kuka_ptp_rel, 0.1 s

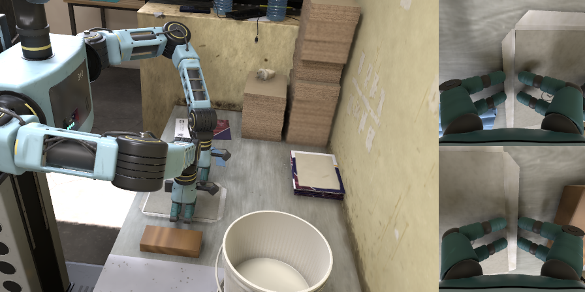R joints 91 8 -118 95 -92 68 -2, 386 -3 756, 0 -10 -100, 0 -100 10, 14, tips 19 -15 108, 19 16 109, -19 15 109, -19 -14 108. L joints 93 47 -123 112 -95 53 -27, 406 157 755, 0 -16 -99, -1 -99 16, 15, tips 19 16 109, 19 -16 109, -19 -16 109, -19 15 109. Torso joints 640. Base. Camera 517 -799 1528, -5 84 -54, 99 10 6

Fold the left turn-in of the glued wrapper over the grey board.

R: GRIP(18.5)
L: PTP_REL {A1 -0.07, A2 0.04, A3 0.23, A4 0.01, A5 0.44, A6 -0.15, A7 -0.21}
